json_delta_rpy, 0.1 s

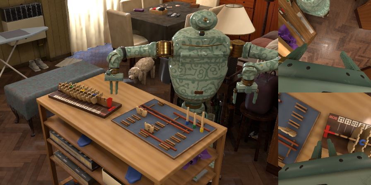R 300 -561 124, 29 -2 -96, -7 -100 0, 20. L 371 234 95, 0 0 -100, 0 100 0, 110. Base. Camera 1999 -391 1016, -88 -1 -47, 0 100 -1

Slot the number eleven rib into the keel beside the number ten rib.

{"right": {"position": {"x": 6.6, "y": 13.4, "z": -3.8}, "rotation": {"roll": 0.1, "pitch": 0.0, "yaw": 4.2}}}
